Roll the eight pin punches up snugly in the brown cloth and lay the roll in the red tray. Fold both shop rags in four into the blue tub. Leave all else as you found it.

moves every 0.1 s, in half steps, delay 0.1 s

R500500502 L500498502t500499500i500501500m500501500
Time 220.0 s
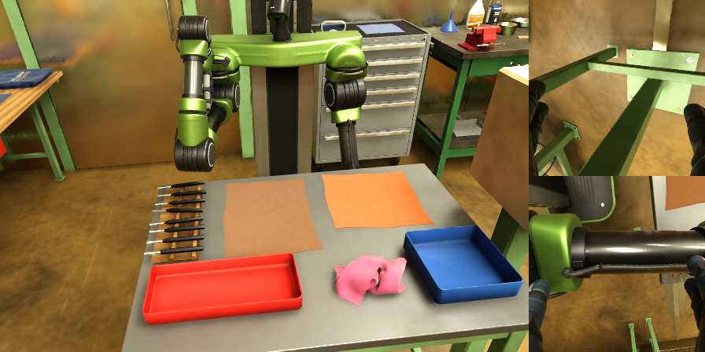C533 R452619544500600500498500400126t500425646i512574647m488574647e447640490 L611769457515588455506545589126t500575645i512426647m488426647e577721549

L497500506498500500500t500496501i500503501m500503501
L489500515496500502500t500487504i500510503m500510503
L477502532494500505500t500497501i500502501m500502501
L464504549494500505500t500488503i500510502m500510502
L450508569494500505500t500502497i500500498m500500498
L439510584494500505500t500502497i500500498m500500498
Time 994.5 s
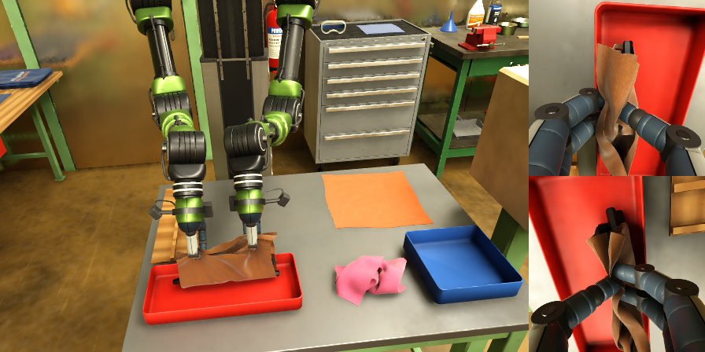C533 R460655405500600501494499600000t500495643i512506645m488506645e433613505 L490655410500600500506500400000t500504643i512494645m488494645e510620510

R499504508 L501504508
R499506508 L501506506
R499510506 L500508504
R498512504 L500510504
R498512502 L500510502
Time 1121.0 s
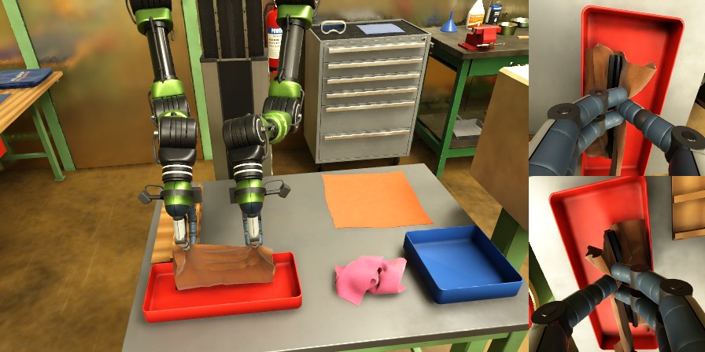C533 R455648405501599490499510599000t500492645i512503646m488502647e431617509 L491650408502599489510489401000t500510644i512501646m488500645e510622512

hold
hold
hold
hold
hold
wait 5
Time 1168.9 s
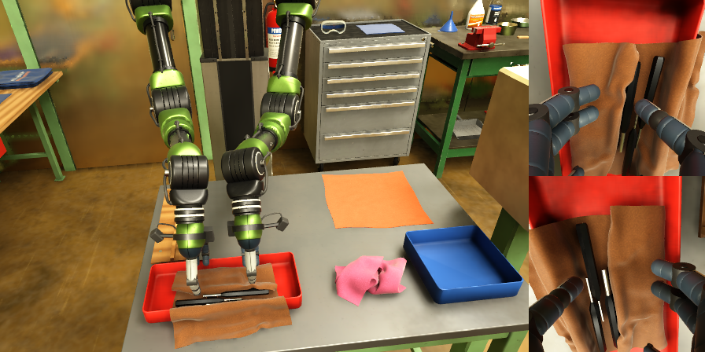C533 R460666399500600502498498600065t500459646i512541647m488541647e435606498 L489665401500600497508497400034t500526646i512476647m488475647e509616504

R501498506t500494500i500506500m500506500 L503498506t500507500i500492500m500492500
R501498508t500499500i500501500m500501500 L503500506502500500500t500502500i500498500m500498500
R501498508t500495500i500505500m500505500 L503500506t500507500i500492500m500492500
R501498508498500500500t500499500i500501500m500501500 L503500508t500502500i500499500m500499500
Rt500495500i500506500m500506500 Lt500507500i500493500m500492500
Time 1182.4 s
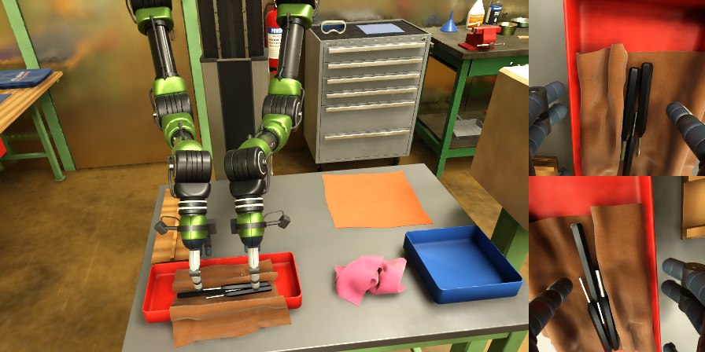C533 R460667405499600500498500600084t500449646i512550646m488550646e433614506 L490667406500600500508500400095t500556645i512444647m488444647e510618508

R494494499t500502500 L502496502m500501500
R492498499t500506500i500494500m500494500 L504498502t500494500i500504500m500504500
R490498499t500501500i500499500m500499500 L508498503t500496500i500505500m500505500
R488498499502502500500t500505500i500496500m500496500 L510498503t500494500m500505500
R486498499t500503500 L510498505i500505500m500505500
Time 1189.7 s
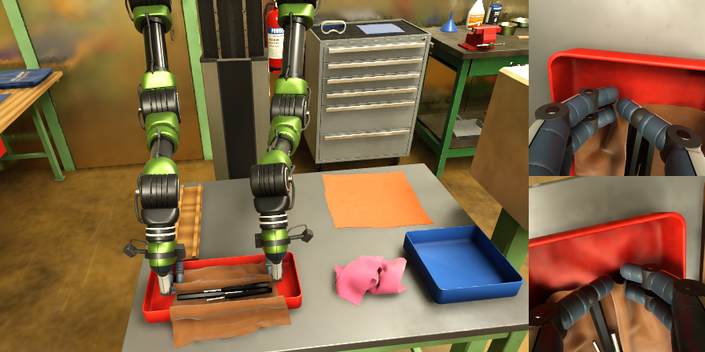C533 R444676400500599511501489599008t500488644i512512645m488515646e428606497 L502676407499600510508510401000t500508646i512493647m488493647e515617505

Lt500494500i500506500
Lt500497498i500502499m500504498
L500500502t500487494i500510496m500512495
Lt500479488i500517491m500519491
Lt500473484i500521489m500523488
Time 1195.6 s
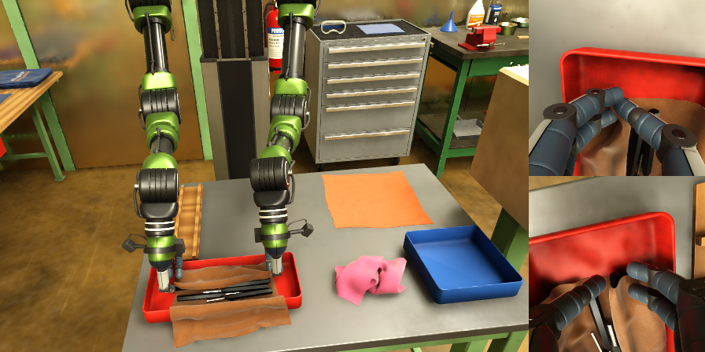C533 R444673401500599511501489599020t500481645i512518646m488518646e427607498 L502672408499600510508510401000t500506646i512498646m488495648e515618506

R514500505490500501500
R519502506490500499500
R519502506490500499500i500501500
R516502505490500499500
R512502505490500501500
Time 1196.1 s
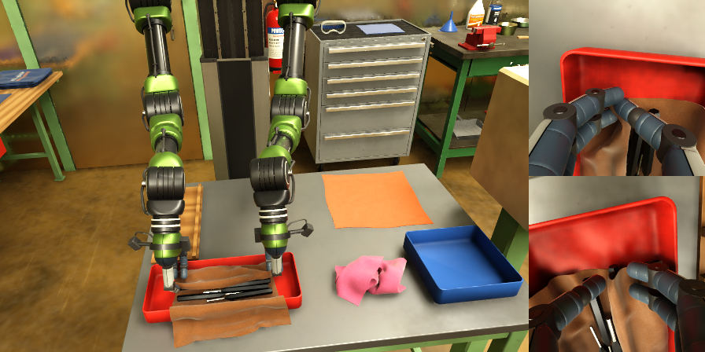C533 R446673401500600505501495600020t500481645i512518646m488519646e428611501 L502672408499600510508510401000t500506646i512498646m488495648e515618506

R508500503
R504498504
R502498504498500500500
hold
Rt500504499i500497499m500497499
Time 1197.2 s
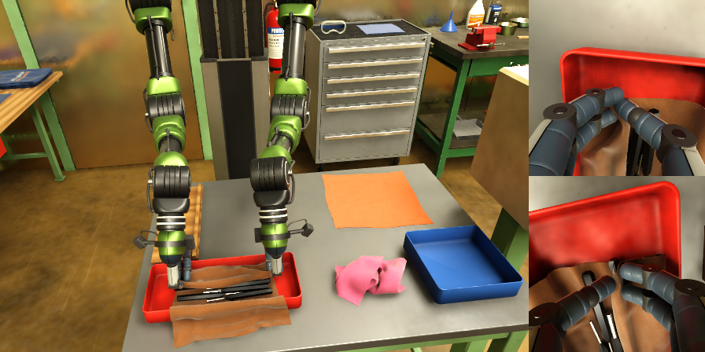C533 R448673401499600500501500600000t500494640i512509643m488508643e429613503 L502672408499600510508510401000t500506646i512498646m488495648e515618506

R500498500t500510496i500491497m500491497
Ri500490496
R500498498t500511495m500490496
Ri500489496m500489496
Rt500512494
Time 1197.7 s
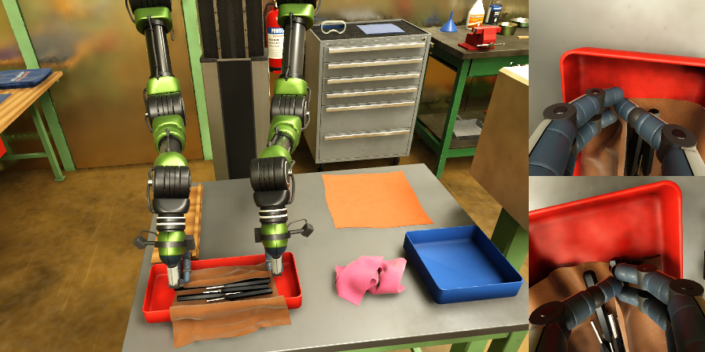C533 R448673401499600500501500600000t500496640i512507644m488507643e429612503 L502672408499600510508510401000t500506646i512498646m488495648e515618506

Ri500488495
Rm500489495
R500498502t500513494
hold
Rm500488495
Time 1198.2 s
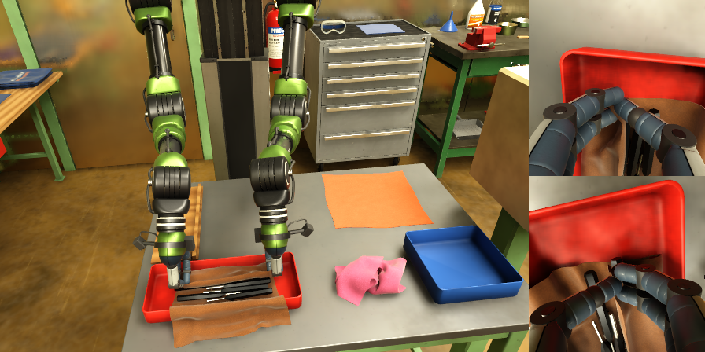C533 R448673400499600500501500600000t500496641i512507644m488506644e429612503 L502672408499600510508510401000t500506646i512498646m488495648e515618506

Rt500513493i500487494
hold
Rm500487494
hold
hold
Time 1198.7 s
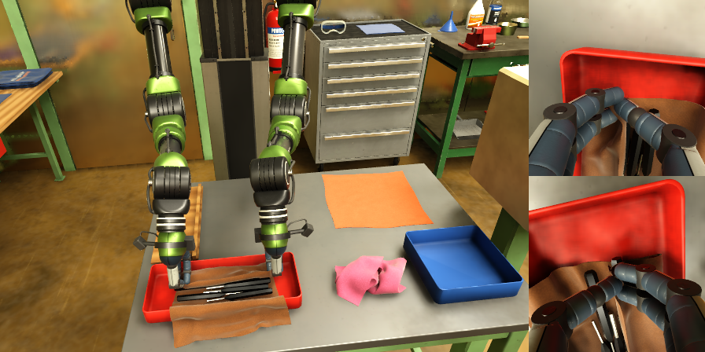C533 R448673400499600500501500600000t500496641i512507644m488506644e429612503 L502672408499600510508510401000t500506646i512498646m488495648e515618506

hold
hold
hold
hold
hold
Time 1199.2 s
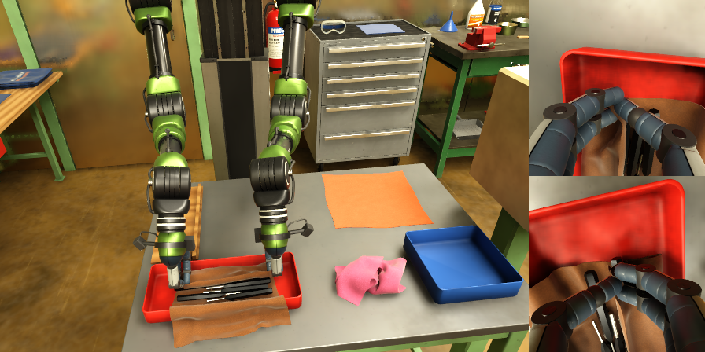C533 R448673400499600500501500600000t500496641i512507644m488506644e429612503 L502672408499600510508510401000t500506646i512498646m488495648e515618506

hold
hold
hold
hold
hold
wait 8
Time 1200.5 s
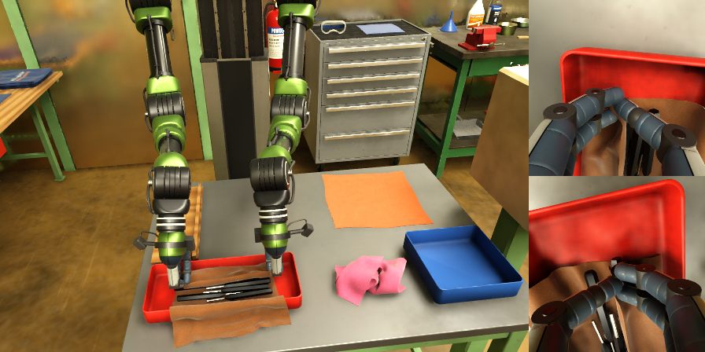C533 R448673400499600500501500600000t500496641i512507644m488506644e429612503 L502672408499600510508510401000t500506646i512498646m488495648e515618506

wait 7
R500494502496500498500 L500496500496500500500
R500492502492500499500 L500494500494500499500
R500488500490500499500 L500492498490500499500
R500486500488500499500 L500492496488500497500
R500486498488500499500 L501492492488500497500
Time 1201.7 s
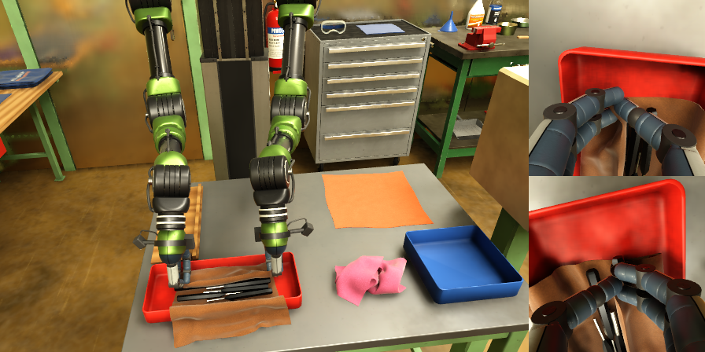C533 R448673400500600497501503600000t500496641i512507644m488506644e429614504 L502672407499600507508507401000t500506646i512498646m488495648e515618507

R500488498486500499500 L501492490488500497500
R500492496488500497500 L501494488488500499500
R501496494488500497500 L501498488488500499500
R501496490488500497500 L503498488486500499500
R501500488486500499500 L503500486486500499500
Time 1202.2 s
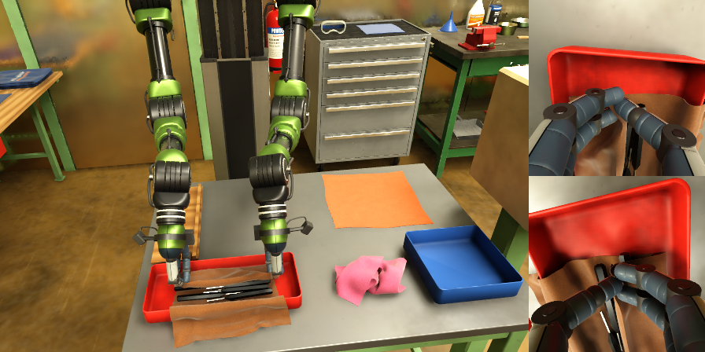C533 R449671399501599488501512599000t500496641i512507644m488506644e428616507 L502671404501600499508499400000t500506646i512498646m488495648e515620509

R501500488486500499500 L503500486486500497500
R501500486486500499500 L501500484488500497500
R501500486488500499500 L501500484488500497500
R501500486488500497500 L501500484486500499500
R501500486488500497500 L501500486486500499500
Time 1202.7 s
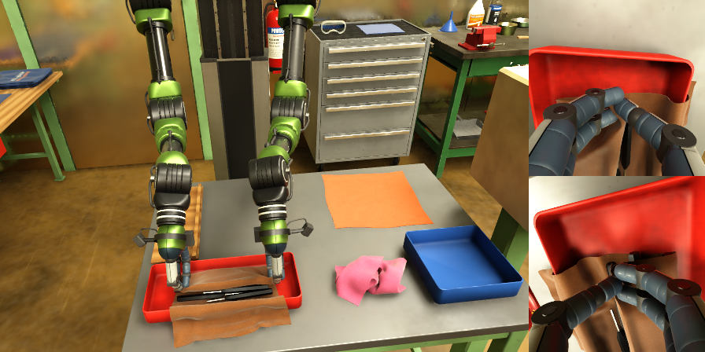C533 R449671396502598480501520598000t500496641i512507644m488506644e428618509 L503671401502599490508490401000t500505646i512500646m488495648e515621510

R501500488486500497500 L501500488486500499500i500514492
R501498492486500499500 L501498492488500499500
R500498496488500499500 L502498496488500499500
R500498498490500499500 L500498498
L500500500494500499500
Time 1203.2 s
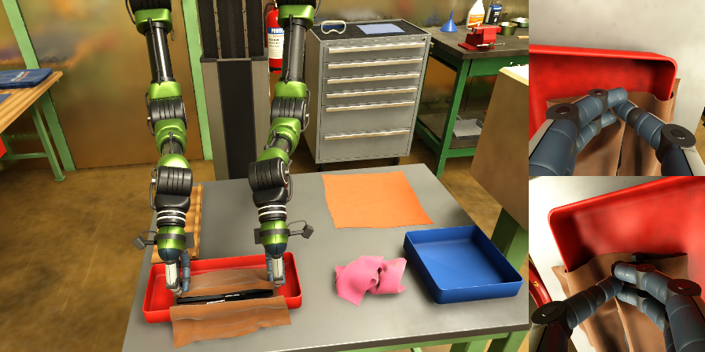C533 R449671393503596471502529596000t500496641i512507644m488506644e428619510 L503671398503598481508481402000t500505646i512501645m488495648e515622512

L500498500
hold
hold
hold
hold
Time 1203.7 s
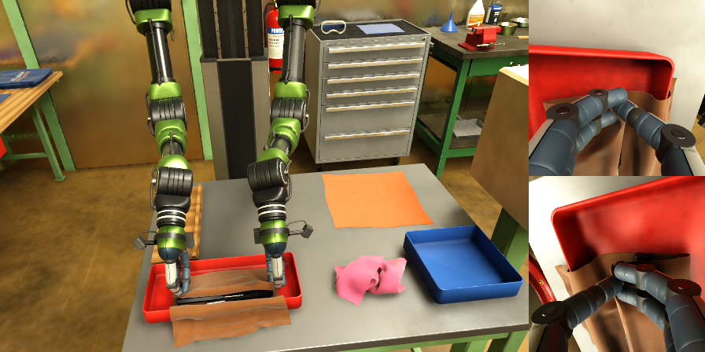C533 R449671392504595469502531595000t500496641i512507644m488506644e427619511 L503671398503598479508478403000t500505646i512501645m488495648e515623513

hold
hold
hold
hold
hold
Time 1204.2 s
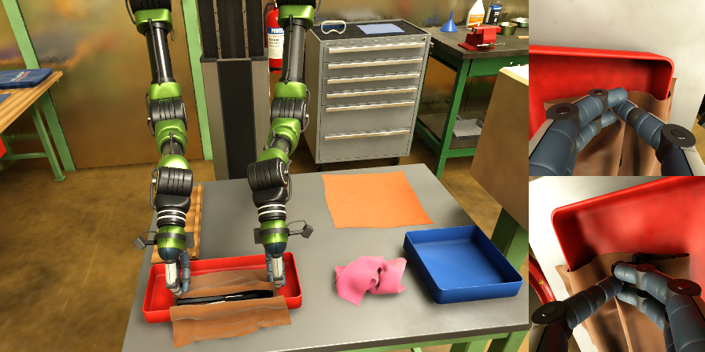C533 R449671393504595469502531595000t500496641i512507644m488506644e427620511 L503671398503598479508478403000t500505646i512501645m488495648e515623513

hold
hold
hold
hold
hold
R500498500496500500500 L500498500496500500500
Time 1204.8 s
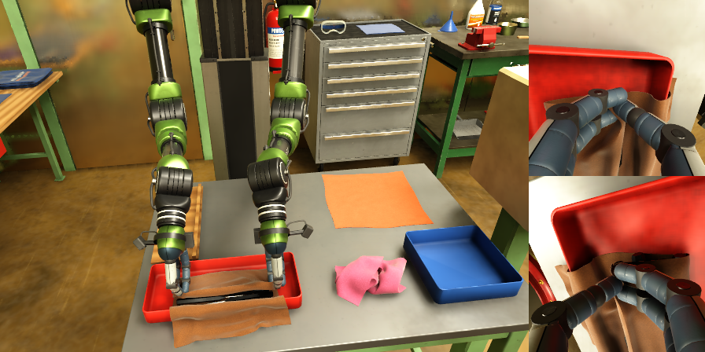C533 R449671392504595469502531595000t500496641i512507644m488506644e427620511 L503671398503598479508478403000t500505646i512501645m488495648e515623513

R500498496492500499500 L500498496492500499500
R501500492488500499500 L501498490488500499500
R501502486484500497500 L501498486488500497500
R501502484484500497500 L501498486486500497500
R501502486484500497500 L501498486486502497500
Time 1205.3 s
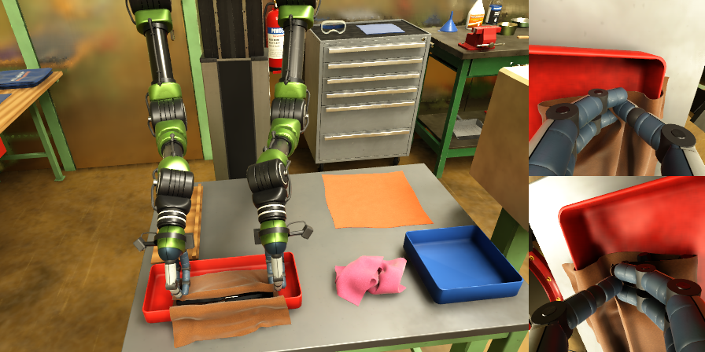C533 R449671391504593463502537593000t500496641i512507645m488506644e427620512 L503671396504596473508473404000t500505646i512501645m488495648e515623513

R499502488484500497500 L501498488486500499500
R499502492484500497500 L501500492486500499500
R499504494484500499500 L501502494486500499500
R502504496484500499500 L500504496486500497500
R502504498484500497500 L500502496486500497500
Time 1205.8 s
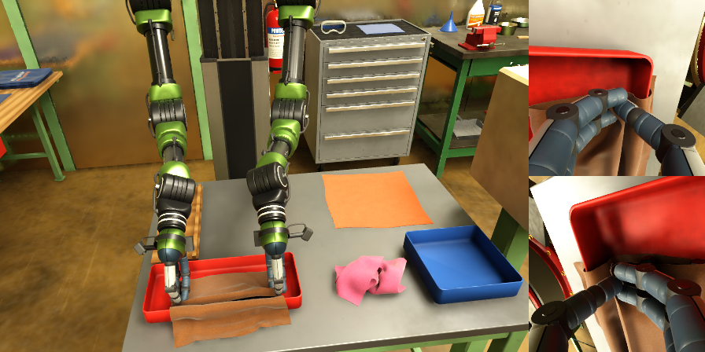C533 R449672388506588453503547588000t500496641i512507645m488506644e427621513 L503672393505593464507464407000t500505646i512501645m488495648e515624515

R500502498484500497500 L500502498486500499500
hold
hold
R500498502
hold
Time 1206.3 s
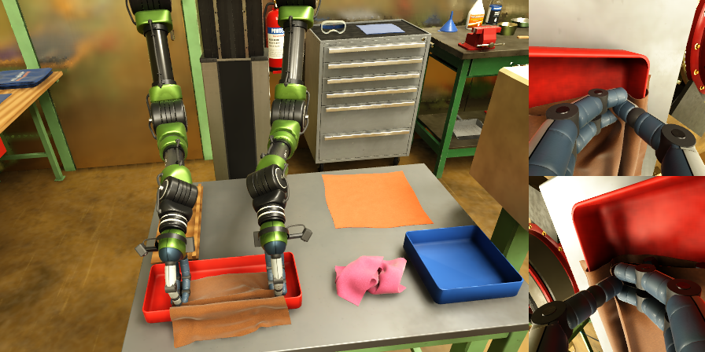C533 R450673387507584446503554584000t500496641i512507645m488506644e426623515 L503672392506590458507457410000t500505646i512501645m488495648e515626517

hold
hold
hold
R499498506t500511494i500489495m500489495
R499498510t500502499i500497498m500497498
R499496514t500491503i500506501m500506501
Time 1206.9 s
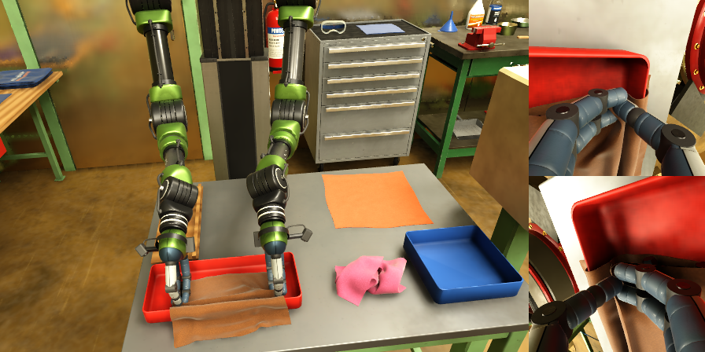C533 R450673387507584446503554584000t500496641i512507645m488506644e426623516 L503672392506590458507457410000t500505646i512501645m488495648e515626517

R499494514t500488504i500508502m500509502
R499490512t500484504i500511502m500512502
R501488508t500491502i500507501m500507501
R501484506t500494501i500508501m500505501
R501482506t500496500i500509501m500504500
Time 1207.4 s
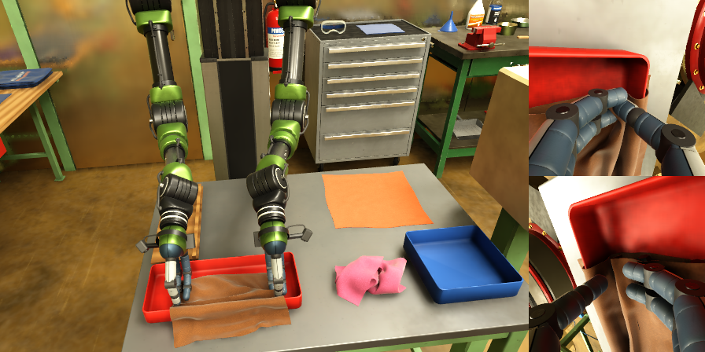C533 R450672389507584446503554584017t500482646i512515646m488517646e426624518 L503672392506590458507457410000t500505646i512501645m488495648e515626517

R499480508i500505500
R499480508t500497500i500503500m500504500
R501482508504500502500t500497500i500502500m500504500
R501486508508500501500t500496500i500503500m500505500
R503488508512500501500t500496500i500504500m500504500
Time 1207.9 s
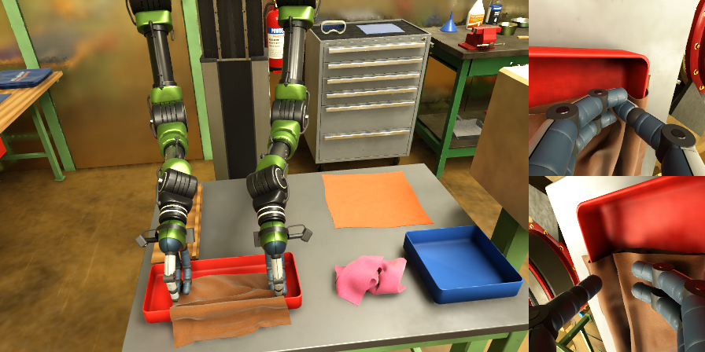C533 R450669390506584446503554584029t500477646i512523647m488522646e426625519 L503672392506590458507457410000t500505646i512501645m488495648e515626517

R503490508514498501500t500496500m500504500
R505490508514498503500t500496500i500504500m500504500
R505490510514498503500t500497500i500504500m500504500
R507490511514500503500t500496500i500505500m500504500
R507490513516500503500m500503500
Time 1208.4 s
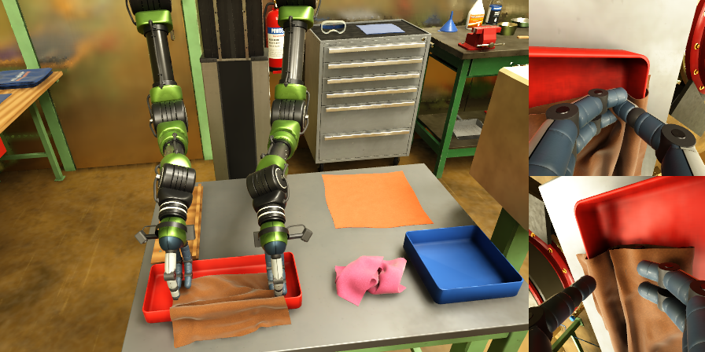C533 R450667391506589454502546589040t500471646i512528647m488528647e426624517 L503672392506590458507457410000t500505646i512501645m488495648e515626517

R507490513516500503500t500495500i500505500m500505500
R509490511516500501500i500503500
R509492511514500501500t500495500i500505500m500505500
R509492513514500501500
R509494513514498503500t500495500i500505500m500505500
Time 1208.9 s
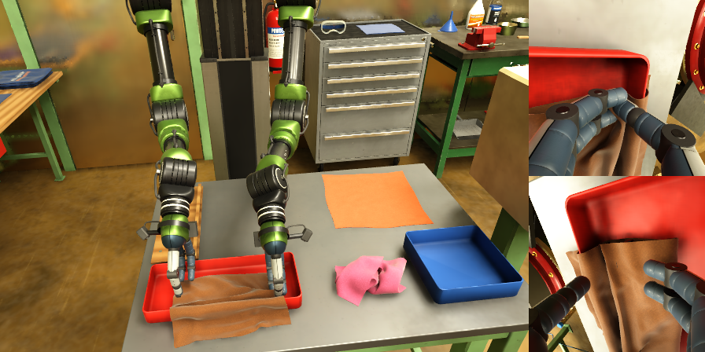C533 R452666394505593464502536593052t500465646i512534647m488534647e428622514 L503672392506590458507457410000t500505646i512501645m488495648e515626517

R509492513514498503500
R511492513514500503500t500494500i500505500m500506500
R509492513514500503500t500496500m500504500
R509494513516500503500t500495500i500506500m500506500
R509494511516500501500m500504500
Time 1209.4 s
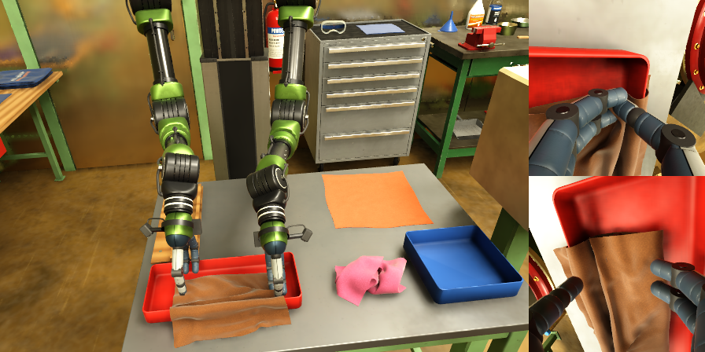C533 R454665396503596473501527596066t500458646i512540647m488541647e429620512 L503672392506590458507457410000t500505646i512501645m488495648e515626517

R509494511514500501500t500495500i500506500m500505500
R509496513514500501500m500504500
R509494513514500503500t500495500i500505500m500505500
R509494511514498503500t500496500i500504500m500504500
R507494511516498503500t500495500i500505500m500505500
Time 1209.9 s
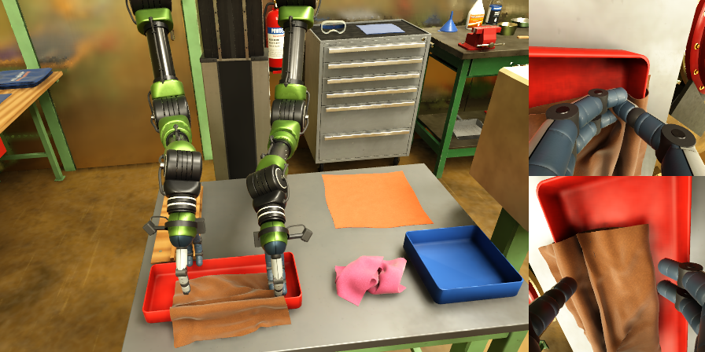C533 R456664398502599483500517599079t500452646i512548647m488547647e431617509 L503672392506590458507457410000t500505646i512501645m488495648e515626517

R507496511516498503500t500496500i500504500m500504500
R505496510514500501500t500495500i500505500m500505500
R505498510514500503500t500495500i500504500m500505500
R503498508514500503500t500495500i500505500m500505500
R503496508514500503500t500495500i500505500m500505500
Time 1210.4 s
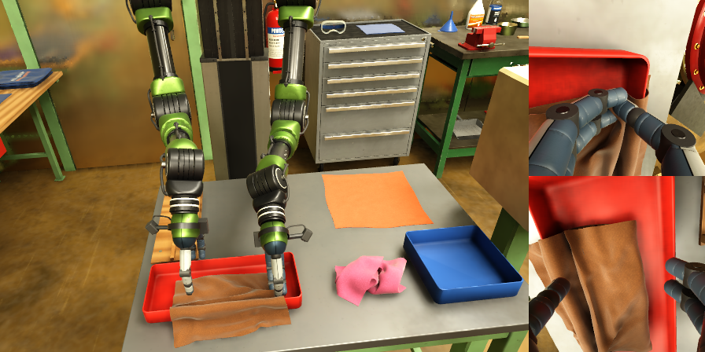C533 R457664400500600493499507600093t500444646i512554647m488554647e432614505 L503672392506590458507457410000t500505646i512501645m488495648e515626517

R501500508510500501500t500496500i500505500m500504500
R501502508t500495500i500505500m500505500
R501506506
R501510508t500495500i500505500m500505500
R501512508
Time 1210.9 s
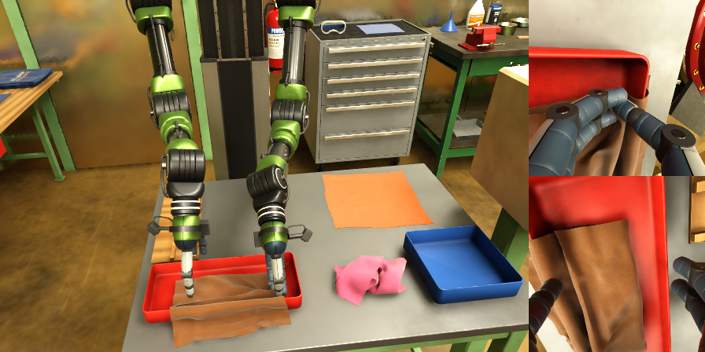C533 R457664401499600500499500600107t500437646i512561647m488561647e433611503 L503672392506590458507457410000t500505646i512501645m488495648e515626517

R501512506t500496500i500504500m500504500
R500510504m500503500
R498508504
hold
hold
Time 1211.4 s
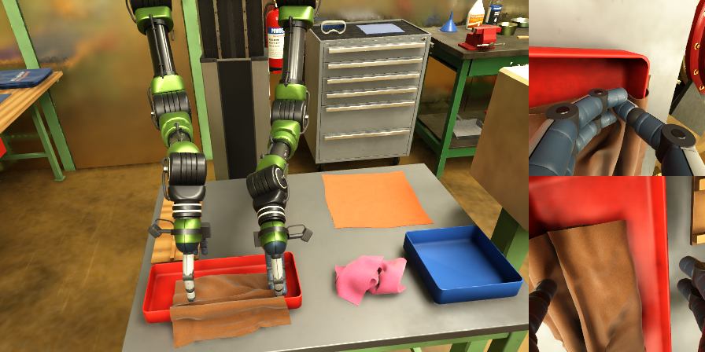C533 R457667402499600500499500600118t500432646i512567647m488567647e433612503 L503672392506590458507457410000t500505646i512501645m488495648e515626517

hold
R500498502t500503500i500497500m500497500 L500496502504500500500
R500496500t500504501i500497501m500497501 L498494504508500499500
R500494498t500502500i500498500m500498500 L499488506510500501500
R499492494t500503499i500497499m500496499 L497484508512500501500
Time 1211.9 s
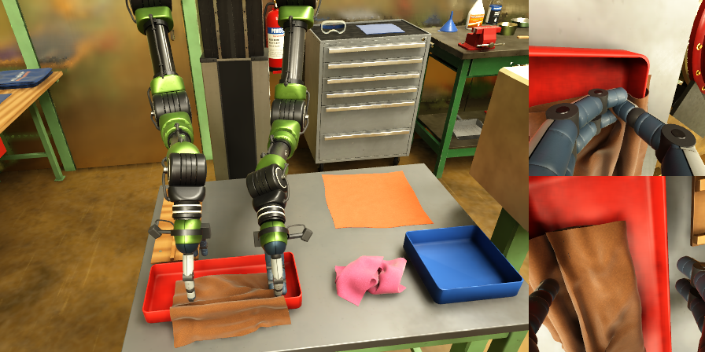C533 R457667402499600500499500600113t500435646i512564647m488565647e433612503 L503672392506591460507459409000t500505646i512501645m488495648e515625517

R497490492m500497499 L497480510512500501500
R497488492t500507499i500494499m500496499 L495476512512500501500
R497488490t500505500i500495500m500495500 L495476512512500501500
R497488490t500505500i500495500m500494500 L493476513512500503500
R497488488t500506500i500494500m500494500 L493480513514500501500
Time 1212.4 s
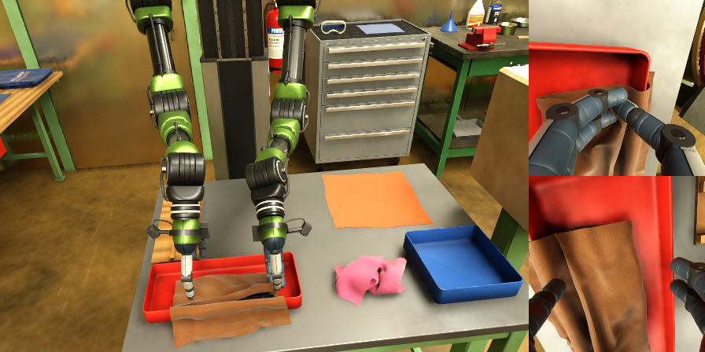C533 R457665400499600500499500600099t500441645i512558646m488558646e433610502 L503668394505594467508467406000t500505646i512501645m488495648e515624515

R497488488m500494500 L493482513514500503500
R497490490t500505500i500494500m500494500 L493484515514500501500
R497494492t500506500i500494500m500494500 L493484515512500501500
R497494492t500506500i500494500m500494500 L491484517512500501500
R497494492t500506500 L491482517512500503500
